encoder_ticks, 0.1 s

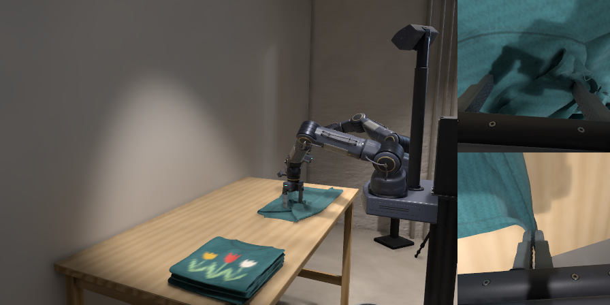R joints 40 61 39 56 -57 53 -90, 656 -438 109, 32 0 -95, 95 -1 32, 3. L joints -1 75 28 76 -61 57 35, 530 8 24, 0 0 -100, -37 -93 0, 108. Torso joints 585. Base. Camera -111 1884 604, 47 -87 -16, -88 -48 0
2503,2746,2493,2687,1404,2650,1027,3,2037,2899,2370,2908,1353,2691,2445,108,585,0,0,2048

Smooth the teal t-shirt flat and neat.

2510,2733,2489,2702,1414,2676,1025,2,2036,2900,2369,2908,1353,2691,2446,108,585,0,0,2048
